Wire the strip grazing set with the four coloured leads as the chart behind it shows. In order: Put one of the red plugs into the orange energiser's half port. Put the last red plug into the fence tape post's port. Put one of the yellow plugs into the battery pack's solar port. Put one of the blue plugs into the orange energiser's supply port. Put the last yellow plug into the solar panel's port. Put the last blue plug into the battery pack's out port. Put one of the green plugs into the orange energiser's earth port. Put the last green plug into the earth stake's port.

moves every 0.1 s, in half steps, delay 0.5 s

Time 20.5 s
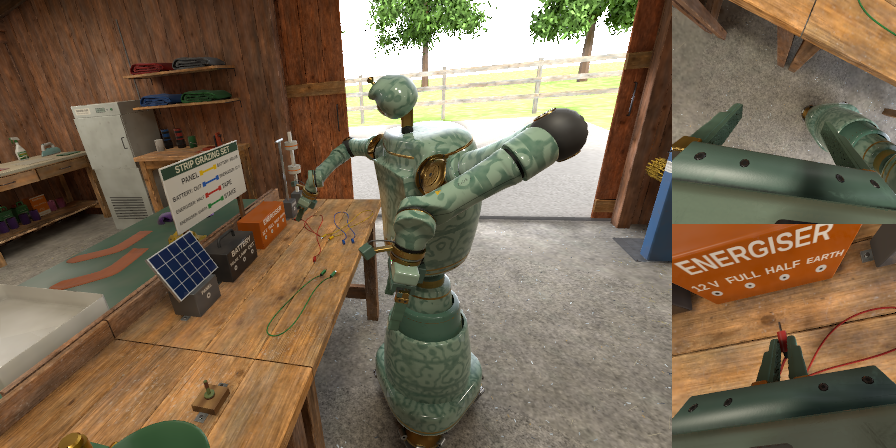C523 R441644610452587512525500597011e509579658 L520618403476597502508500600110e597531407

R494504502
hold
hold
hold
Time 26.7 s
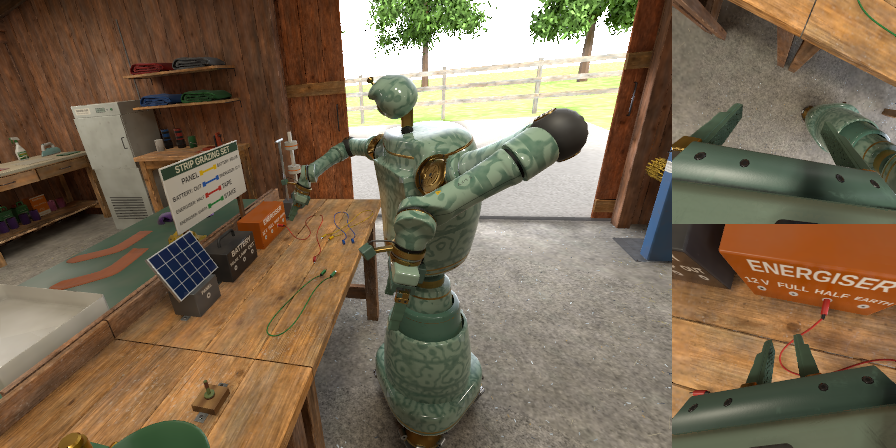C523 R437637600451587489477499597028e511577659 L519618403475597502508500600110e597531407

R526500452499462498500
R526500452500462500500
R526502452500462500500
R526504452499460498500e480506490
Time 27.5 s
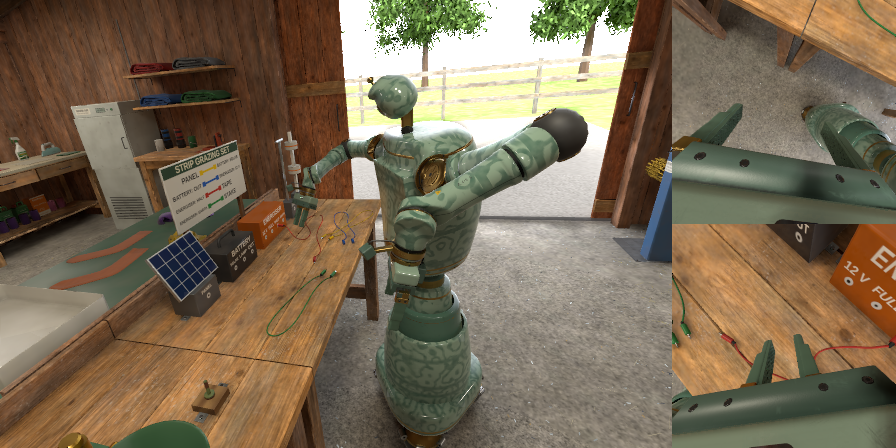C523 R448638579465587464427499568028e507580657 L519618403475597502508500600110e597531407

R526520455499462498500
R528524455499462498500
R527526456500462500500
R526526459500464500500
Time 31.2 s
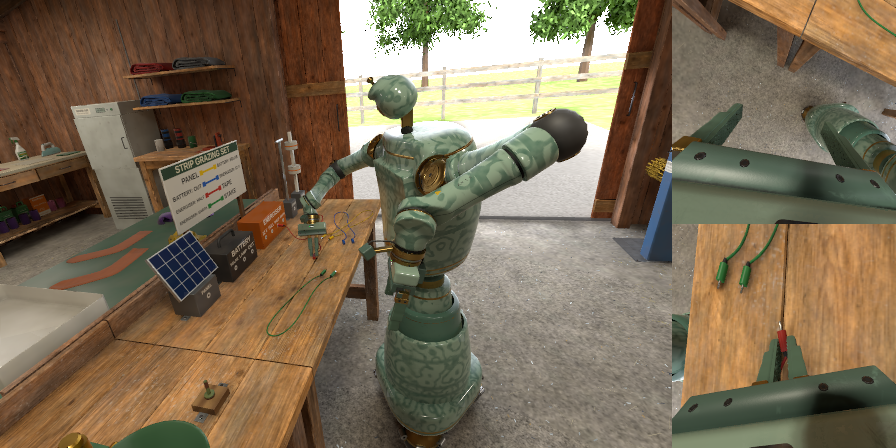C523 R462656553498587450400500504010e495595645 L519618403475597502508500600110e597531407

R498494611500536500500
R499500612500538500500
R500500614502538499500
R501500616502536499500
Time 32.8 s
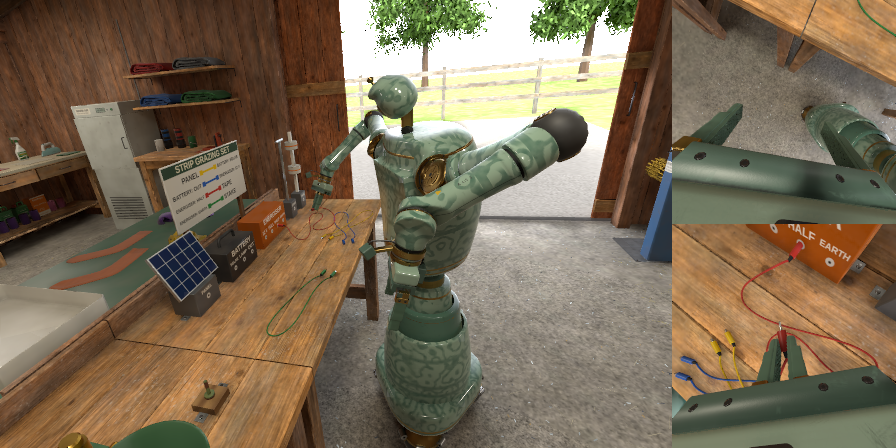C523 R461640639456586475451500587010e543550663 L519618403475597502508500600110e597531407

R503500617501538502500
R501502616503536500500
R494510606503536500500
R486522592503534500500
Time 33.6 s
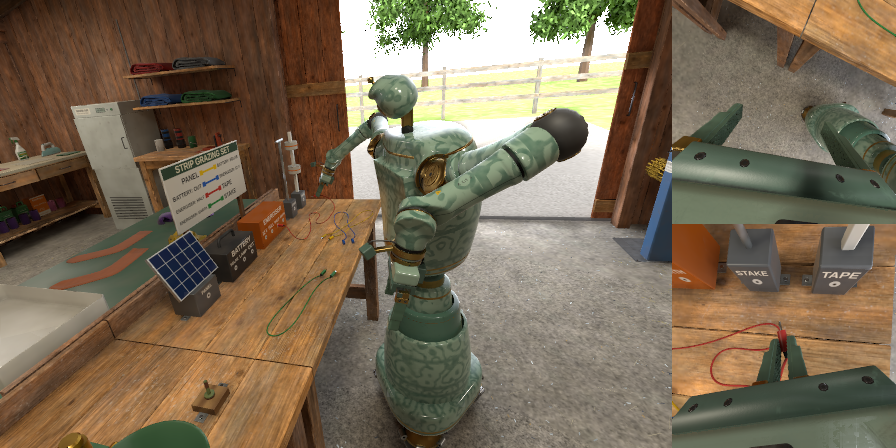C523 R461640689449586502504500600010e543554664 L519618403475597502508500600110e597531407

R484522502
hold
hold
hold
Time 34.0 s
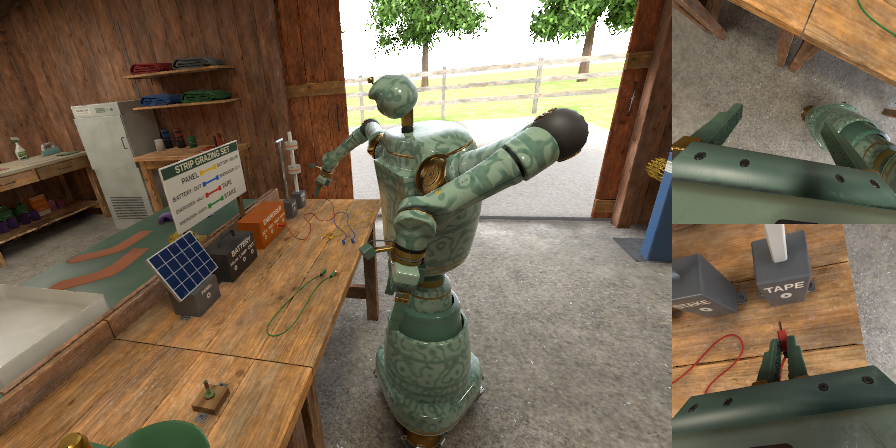C523 R455648702451586512524500597010e532562665 L519618403475597502508500600110e597531407

hold
hold
R493498508
R484496515500502500500
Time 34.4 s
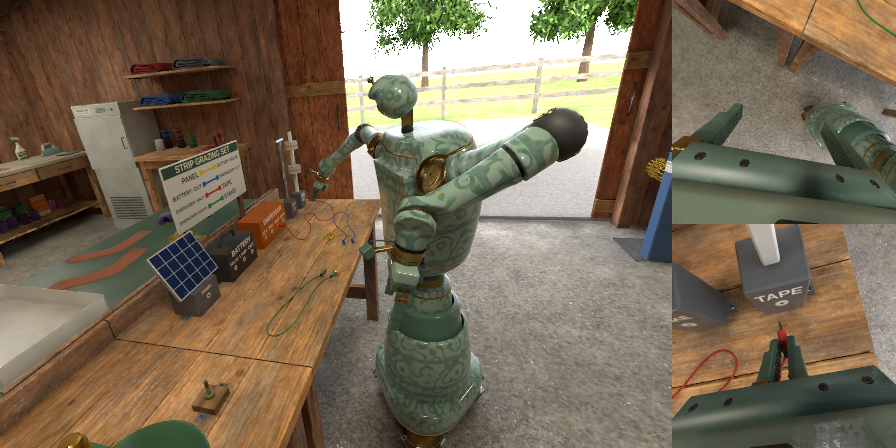C523 R452652703451586514527500596010e529564665 L519618403475597502508500600110e597531407

R480496516
R481496512
R485498509
R488498507
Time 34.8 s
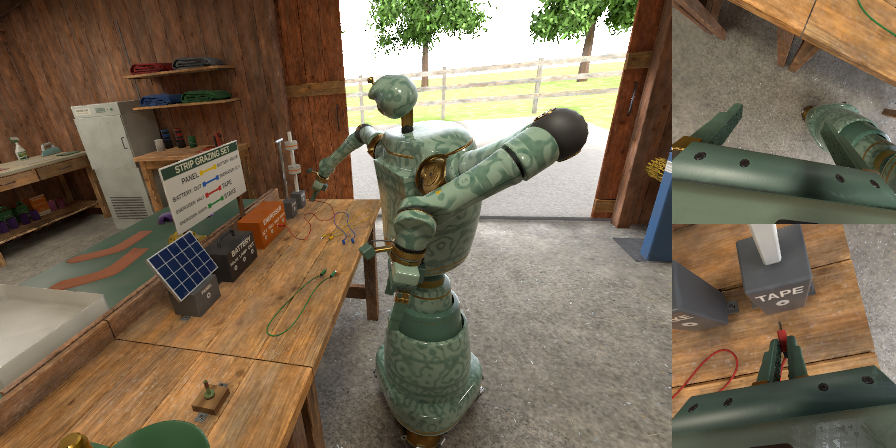C523 R451652703451586514527500596010e529564664 L519618403475597502508500600110e597531407

R488500504
R490500503
hold
hold
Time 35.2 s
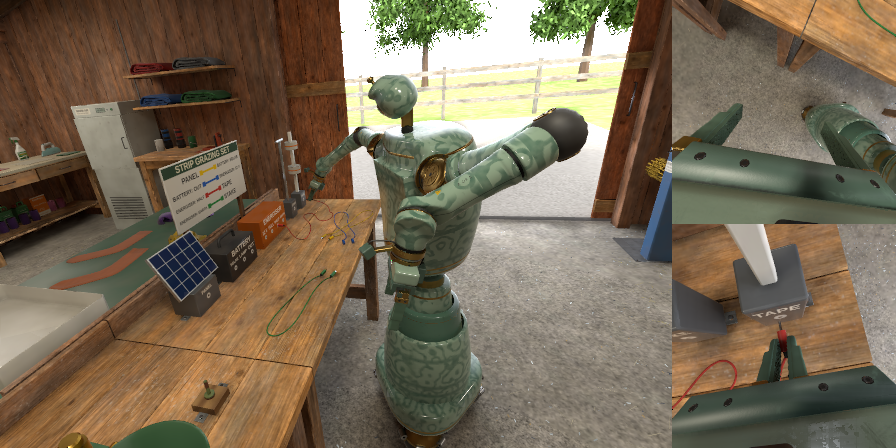C523 R447652706451586514527500596010e525567664 L519618403475597502508500600110e597531407

hold
R490498500
R484498502
R480500503
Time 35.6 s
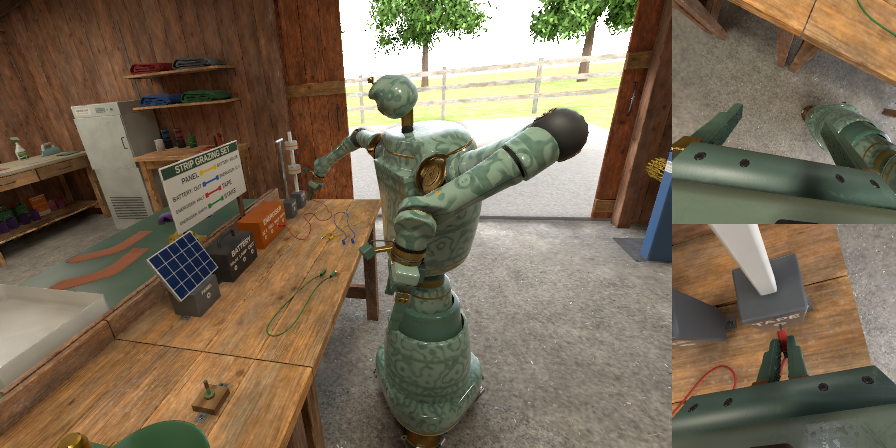C523 R446652707451586514528500596010e524569664 L519618403475597502508500600110e597531407

R480500503501500502500
R477500506
R477500506
R477498506
hold
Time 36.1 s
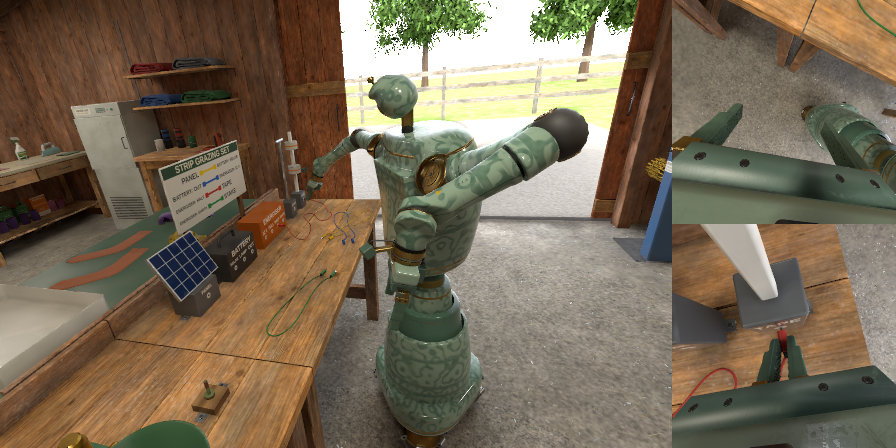C523 R444652707452587514527500596010e522570663 L520618403475597502508500600110e597531407

hold
R484498502
R491498502
R497498500
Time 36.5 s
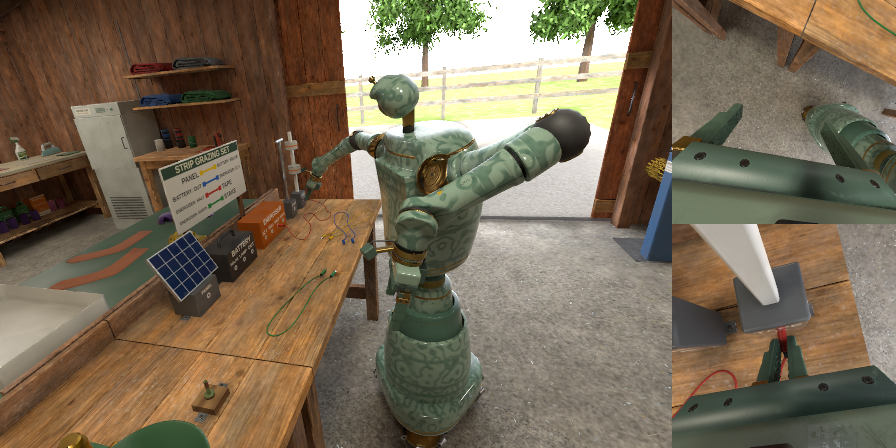C523 R444652707454587514527499596010e520571663 L520618403475597502508500600110e597531407

R500498497
R500498497
hold
hold
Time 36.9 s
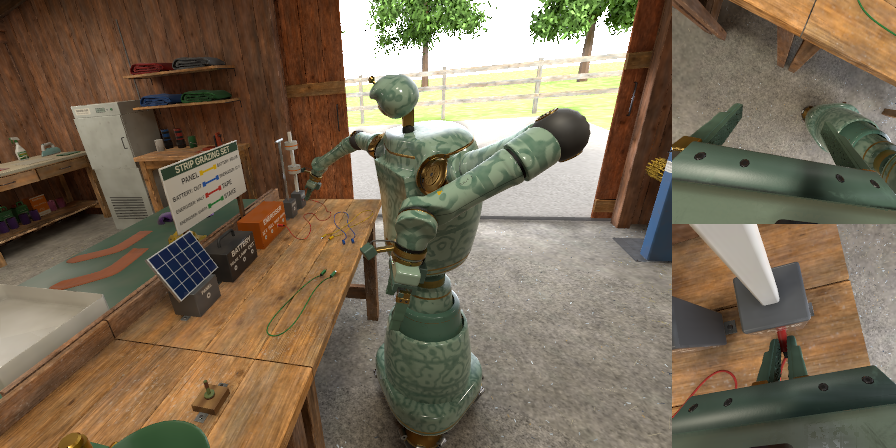C523 R444652707453587514527499596010e521570663 L520618403475597502508500600110e597531407

R500498497498500501518
hold
hold
R502498499
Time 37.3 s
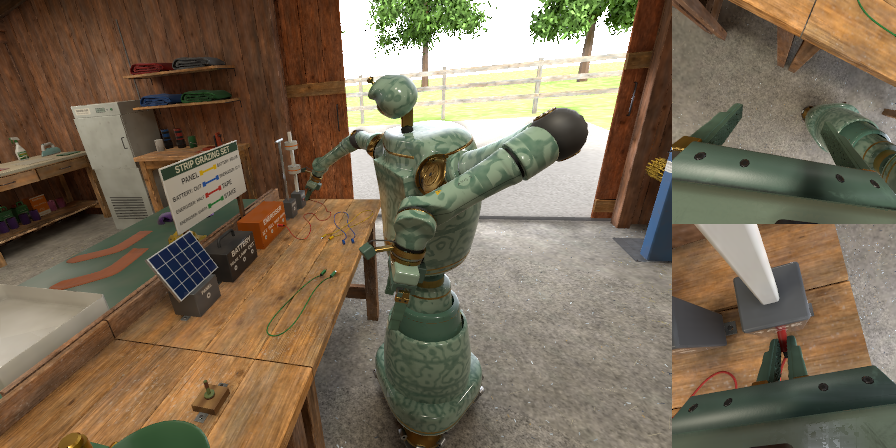C523 R444652707452586515528499596010e522570663 L519618403475597502507500600110e597531407

hold
hold
R513478497
R525456493
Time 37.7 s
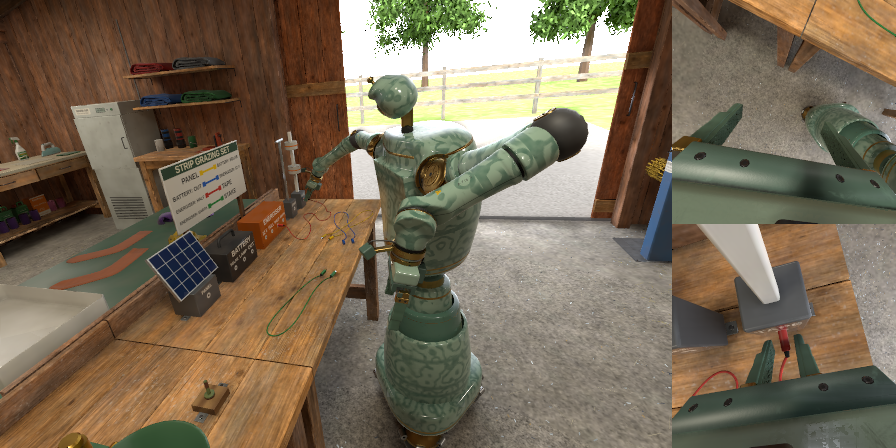C523 R444652707451586514528500596028e522570663 L519618403475597502507500600110e597531407

R538438483500494500500
R544436468500488500500
R542452447500478500500
R537472428499468498500
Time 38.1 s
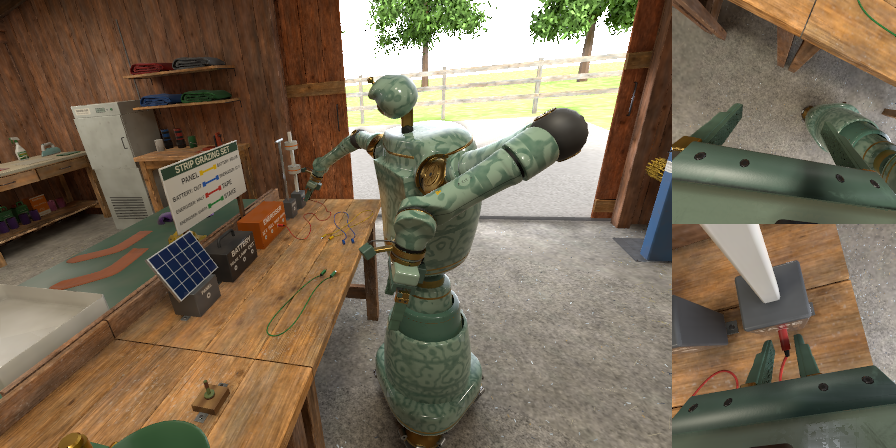C523 R445650707451586514528500596028e524568664 L519618403476597502508500600110e597531407

R531490420497462500500
R528498419497460500500
R527502418497458500500
R528500419497458500500e539506498
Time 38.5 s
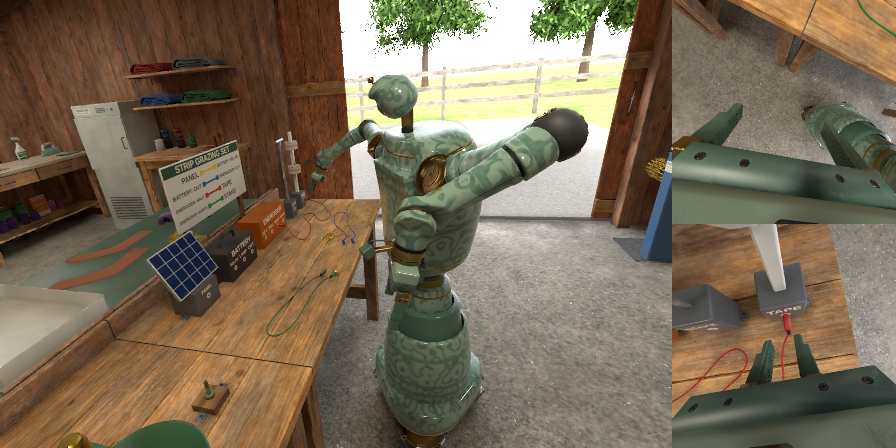C523 R453638700450586511519499598028e537557665 L519618403475597502508500600110e597531407

R528500419497460500500e536506497
R528500419499460498500e530504497
R530502418499460498500e525502496
R530502421497460500500
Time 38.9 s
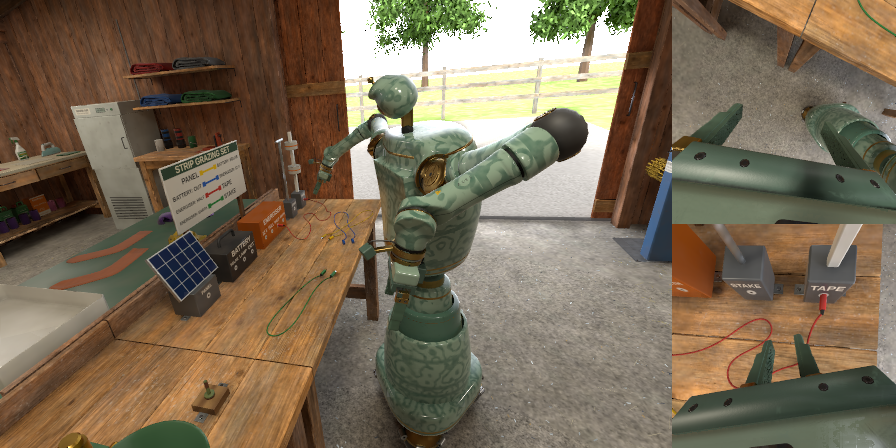C523 R460637683450586496491499600028e546554664 L519618403475597502508500600110e597531407

R530500421497460500500
R530500421497460500500
R531500423499460498500
R530500421498460501500
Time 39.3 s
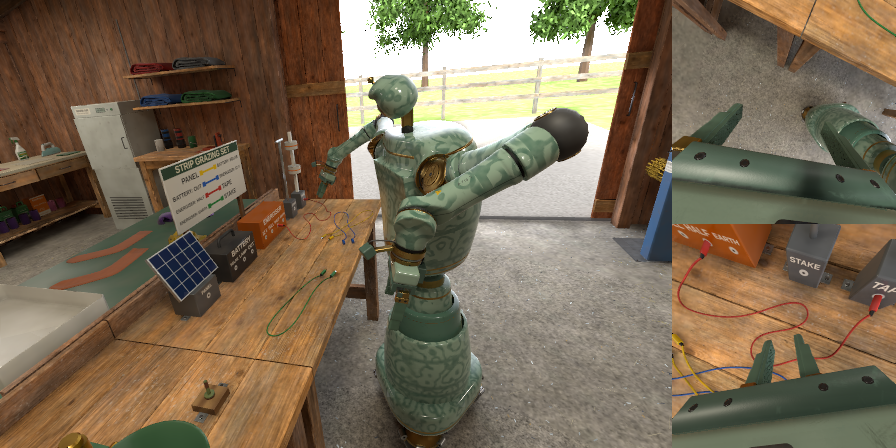C523 R466637666453587482463499593028e553554663 L519618403475597502508500600110e597531407

R530500421498462501500
R532500424499462498500
R530500428499462498500
R528498432497464500500
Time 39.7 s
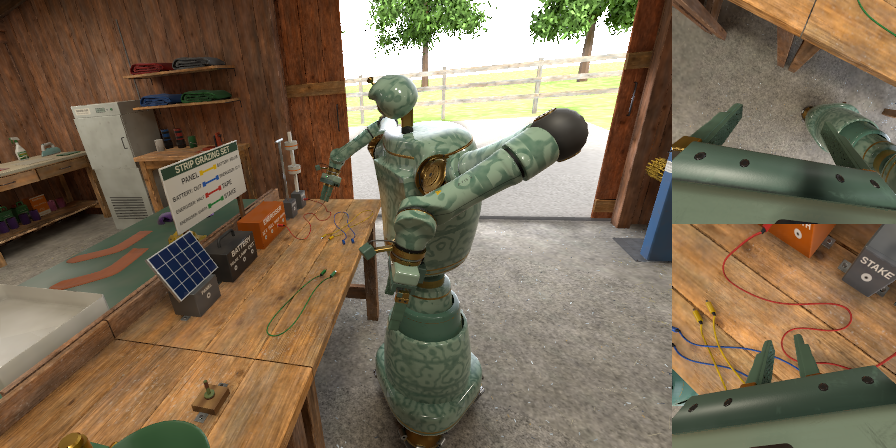C523 R473637649461587469438500578028e557554662 L519618403475597502508500600110e597531407

R522498447499472498500
R514500463500482500500
R508500481
R503500495499498498500
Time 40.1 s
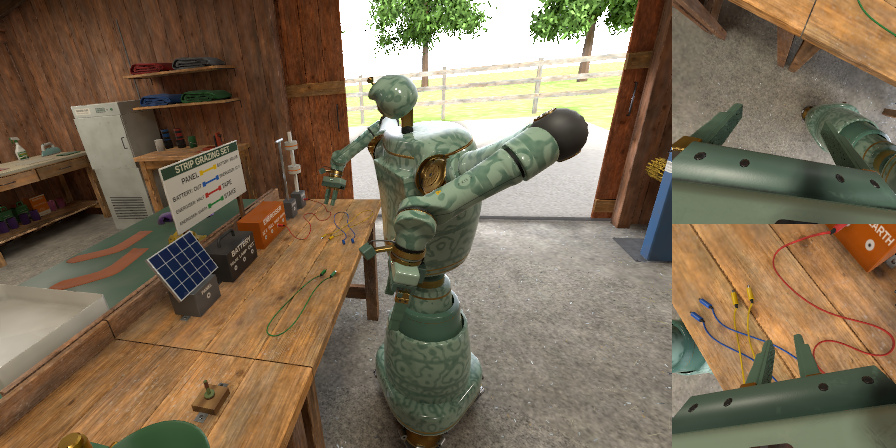C523 R480638633471587459418499557028e557554662 L519618403475597502508500600110e597531407

hold
R500500500
B500501500
B503506497
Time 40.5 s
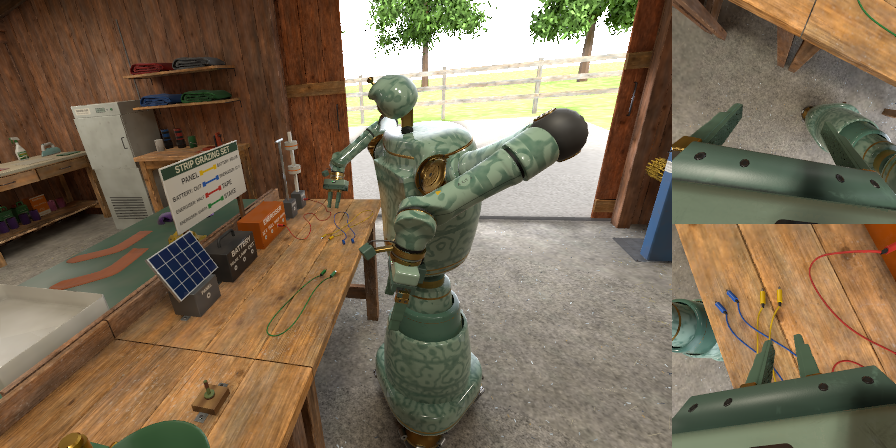C523 R483638624477587456411499545028e556554663 L519618403475597502508500600110e597531407

B507516492
B512527485
B517537480
B522546476
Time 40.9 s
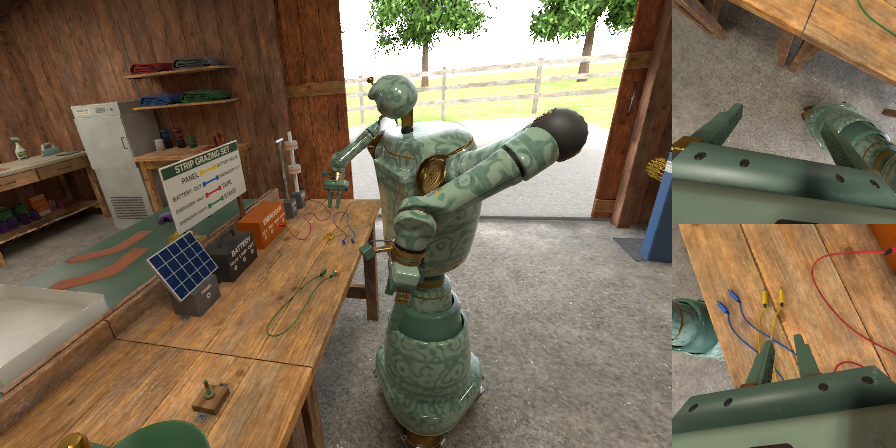C523 R483638624478587455411500545028e556554662 L519618403475597502508500600110e597531407

B525553472
B527557470
B527558469
B527559469
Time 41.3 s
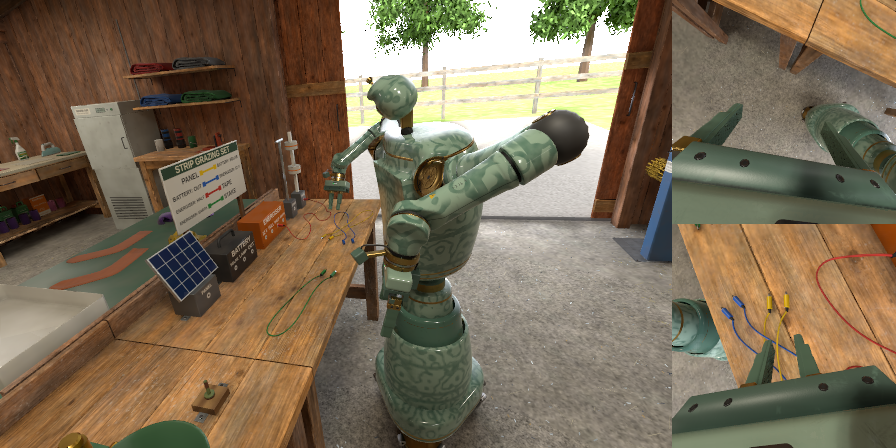C523 R485638617476587456412500548028e559554652 L512618394475597503511500599110e589531395

B525554471
B523549474
B520543478
B515533483
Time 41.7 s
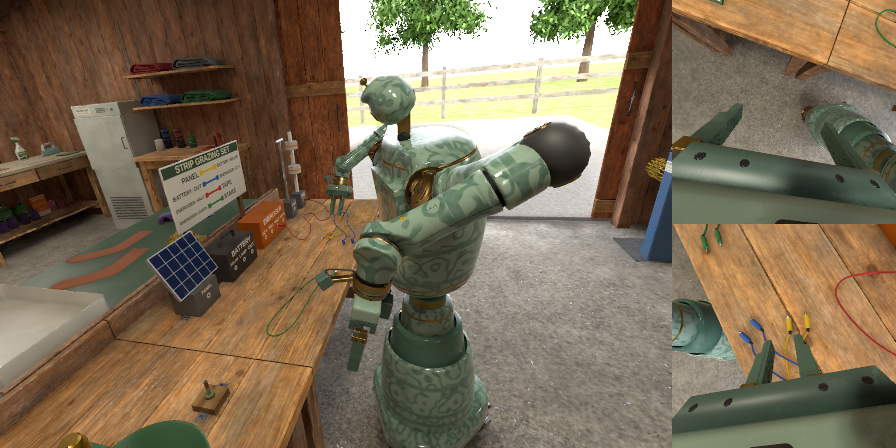C523 R486638598472587458417500556028e563554627 L494618374476597505520500598110e571531368

B510522488
B505511494
hold
hold
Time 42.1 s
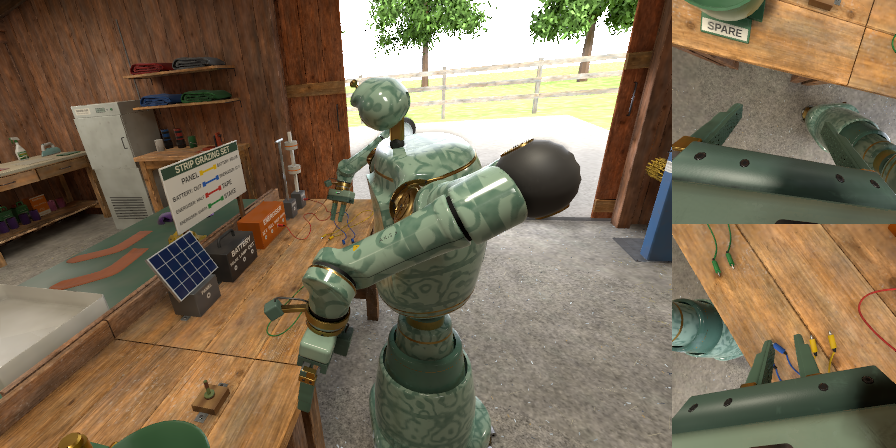C523 R486638581469587461422500562028e565554604 L476618357477597507528499596110e553531345

hold
hold
R490498520
R479500547
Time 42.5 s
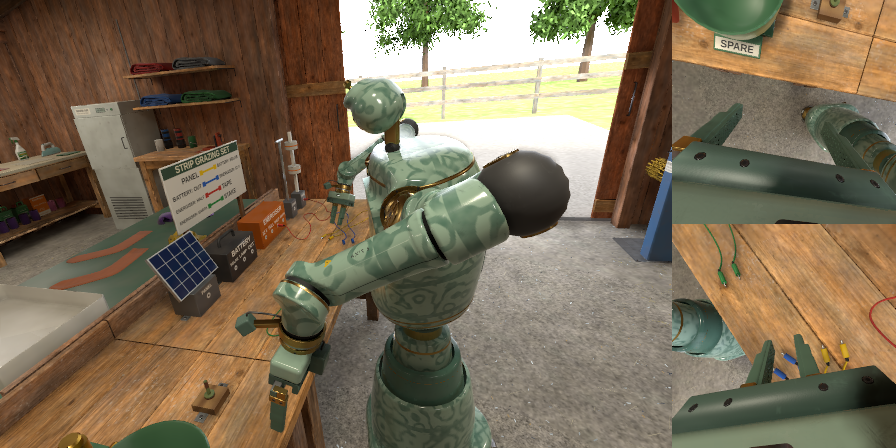C523 R486638577468587462423500564028e566554597 L471618353477597508530500595110e547531339

R469508570
R461518584500498500500
R460534585
R463544577
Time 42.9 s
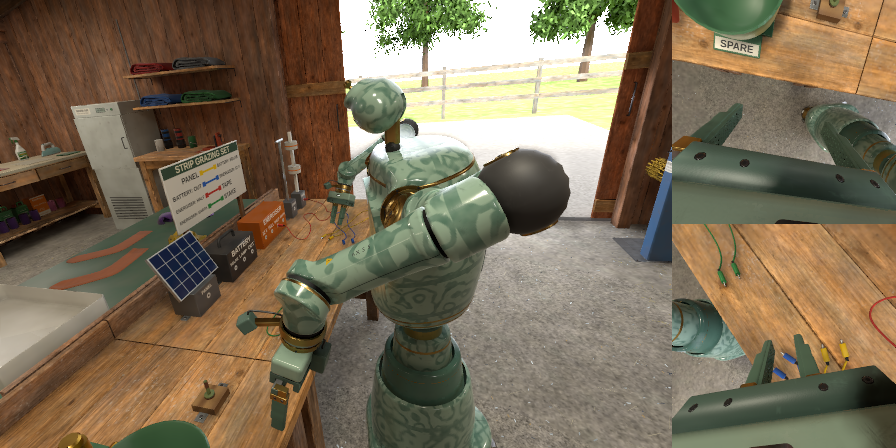C523 R485637578468587462423500564028e565555598 L471618353477597508530500595110e547531339

R474540558
R484530541503500500500
R493516521
hold
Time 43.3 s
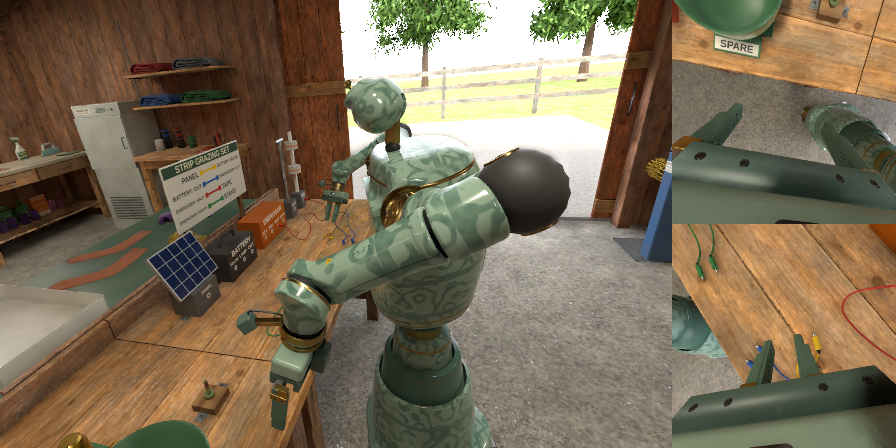C523 R477641595469586461422501563028e556560602 L471618353477597508530500595110e548531339

hold
R500498500
hold
hold
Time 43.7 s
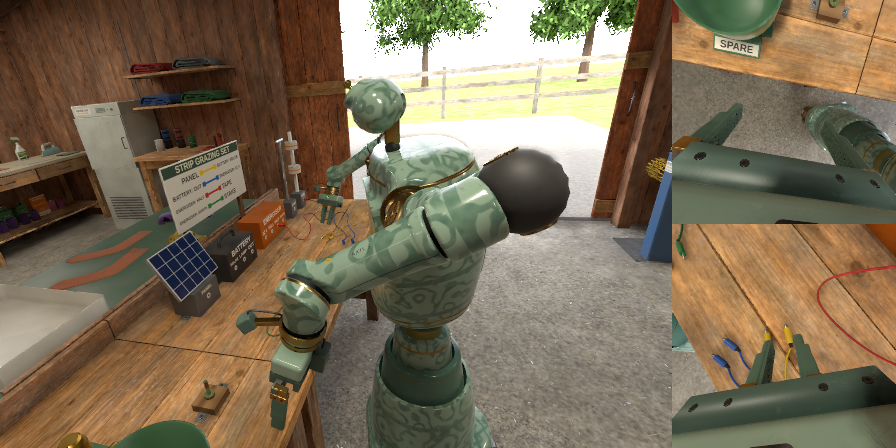C523 R473648604469587461422500563028e549564604 L471618353477597508530500595110e548531339

hold
R496518495500496500500
R491538492500492500500
R488548491500492500500
R492546493500492500500
R498536497
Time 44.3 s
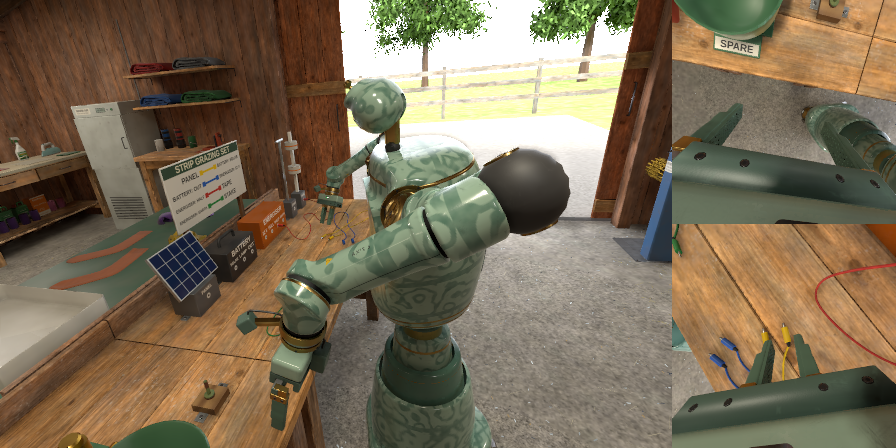C523 R473648604468587461422500563028e549564604 L471618353477597508530500595110e547531339

R502528499
R502520499
R500514500
R500508500
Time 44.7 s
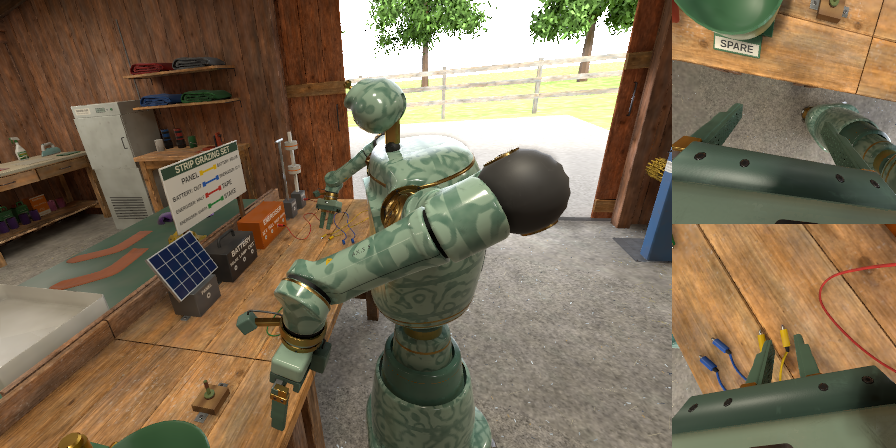C523 R471656603470587460419500559028e542568605 L471618353477597508530500595110e547531339

hold
hold
hold
R499502498500500500472
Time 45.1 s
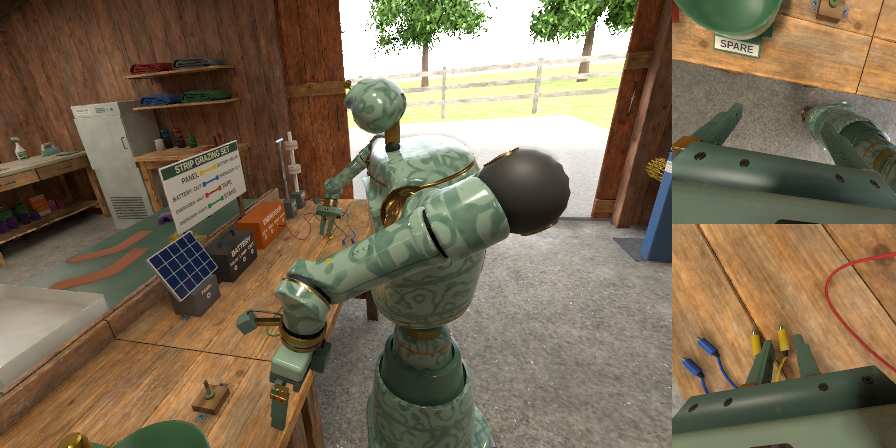C523 R471662602471587459419500558028e539569606 L471618353477597508530500595110e547531339

hold
hold
hold
hold
R502502499
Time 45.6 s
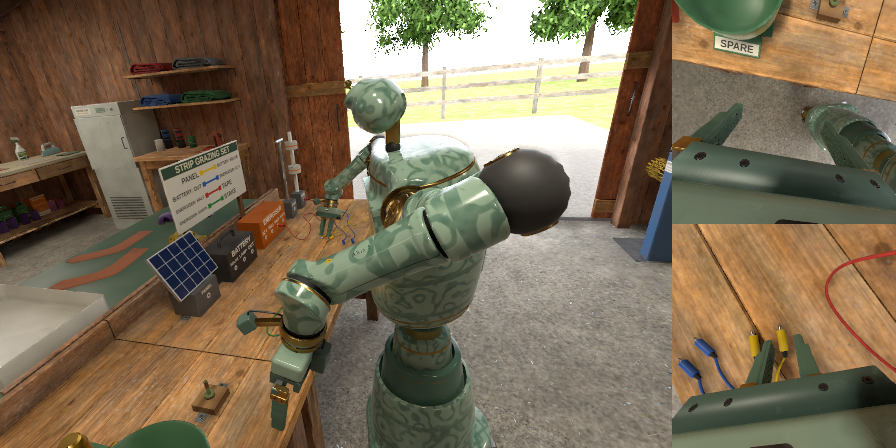C523 R471662602470587460419499558023e539569606 L471618353477597508530500595110e547531339

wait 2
R498480494499502498500
R494454489499506498500
R488430484500508500500
R483420478500512500500
R471422467500516500500e533486494
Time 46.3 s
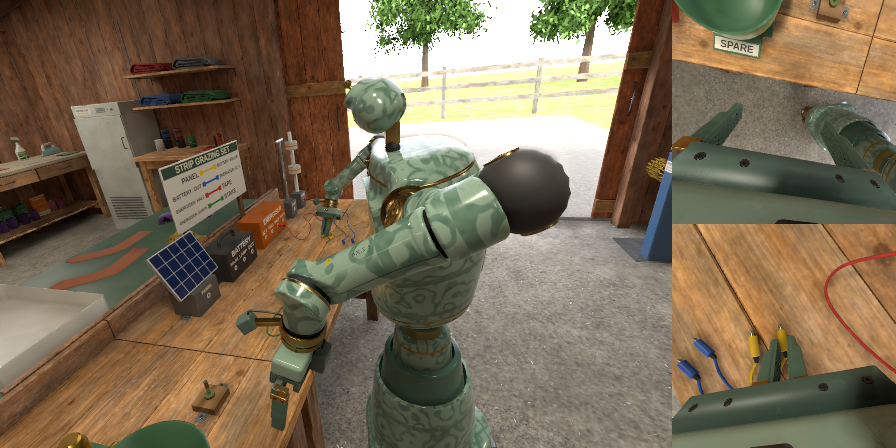C523 R470662602470587460419499558010e539569606 L471618353477597508530500595110e547531339

R460434452500522500500e518490496
R448456437500528500500
R441478422500532500500
R436492415500534503500
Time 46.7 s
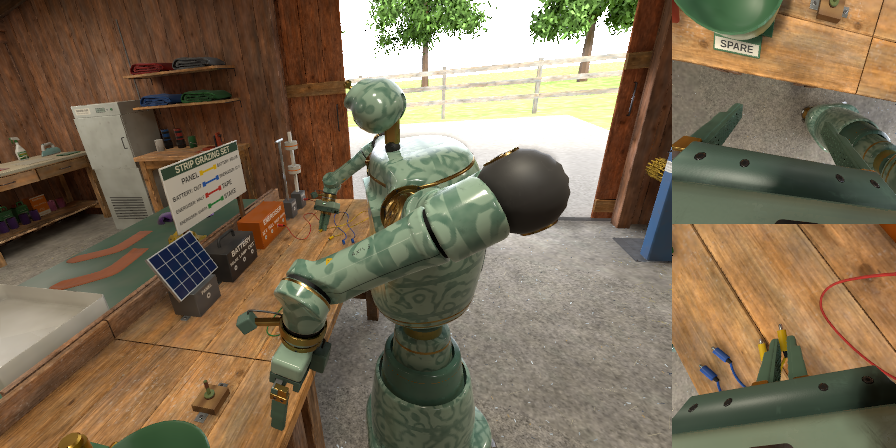C523 R468649599469587462422500563010e545565605 L471618353477597508530500595110e547531339

R435496414500534503500
R434498415500534503500
R434498415500536500500
R434498415500536500500
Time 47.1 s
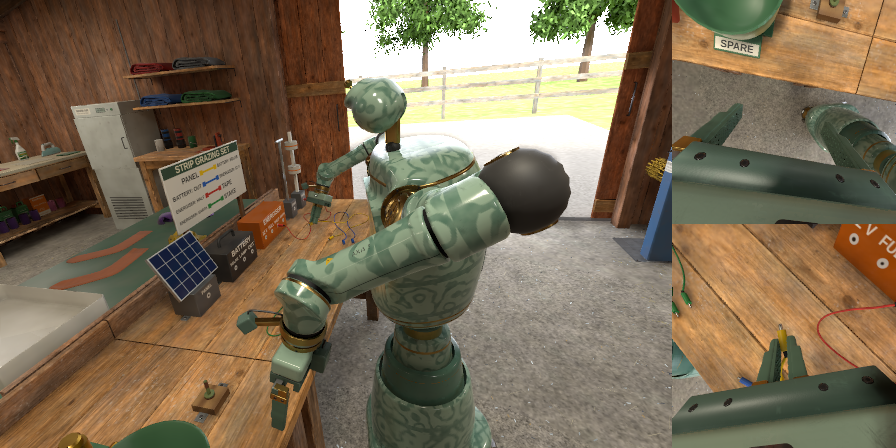C523 R458639586462587469436500577010e545563605 L471618353477597508530500595110e547531339

R435498416501536502500
R438498417501536502500
R436498415501536502500
R436498415500536503500e383538454
